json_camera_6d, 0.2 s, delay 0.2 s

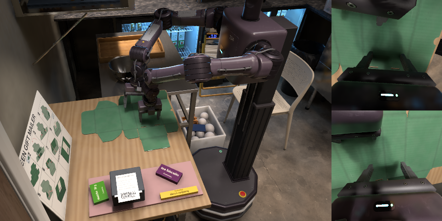R -168 -28 1422, -19 82 54, -95 -1 -32, 80. L -83 40 1392, -6 65 76, 97 -14 21, 80. Base. Camera 955, 3 -76 -65
{"right": {"position": [-0.168, -0.028, 1.422], "rotation": [0.256, 0.574, -0.778, -0.948, -0.009, -0.318], "gripper": 0.080}, "left": {"position": [-0.083, 0.040, 1.392], "rotation": [-0.241, -0.745, 0.622, 0.968, -0.142, 0.205], "gripper": 0.080}, "base": [0.000, 0.000, 0.000]}

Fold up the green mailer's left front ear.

{"right": {"position": [-0.109, -0.024, 1.447], "rotation": [0.242, 0.512, -0.824, -0.970, 0.131, -0.204], "gripper": 0.080}, "left": {"position": [-0.082, 0.050, 1.402], "rotation": [-0.240, -0.748, 0.618, 0.969, -0.141, 0.205], "gripper": 0.080}, "base": [0.000, 0.000, 0.000]}
